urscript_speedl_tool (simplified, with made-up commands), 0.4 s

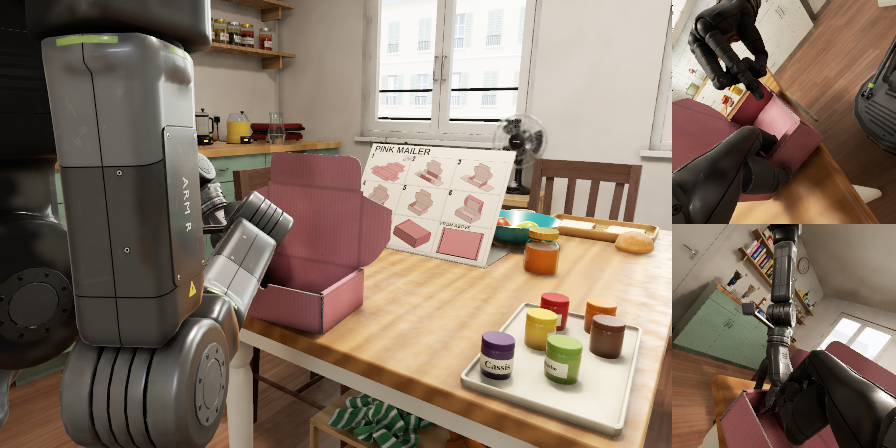R -169 234 817, -16 78 60, -22 -62 75, 0, tips 22 44 80, 18 47 124, 6 44 75, -10 40 66, -22 38 60. L -192 319 908, 9 98 15, -79 -2 61, 4, tips 16 -48 123, 21 -68 124, 4 -66 124, -12 -64 120, -28 -66 109. Base. Camera 353, 0 22 97, 100 -1 0

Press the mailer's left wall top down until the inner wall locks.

right: speedl(in_tool([0.047, 0.038, 0.087, -0.03, 0.00, 0.02]), a=5)
right: rq_move(255)
right: set_thumb([0.000, 0.000, 0.000])
right: set_index([0.000, 0.000, 0.000])
right: set_middle([0.000, 0.000, 0.000])
right: set_ring([0.000, 0.000, 0.000])
right: set_little([0.000, 0.000, 0.000])
left: speedl(in_tool([0.000, 0.001, 0.000, 0.00, 0.00, 0.00]), a=5)
left: rq_move(254)
left: set_thumb([0.000, 0.000, 0.000])
left: set_index([0.000, 0.000, 0.000])
left: set_middle([0.000, 0.000, 0.000])
left: set_ring([0.000, 0.000, 0.000])
left: set_little([0.000, 0.000, 0.000])
set_base([0.000, 0.000, 0.000])
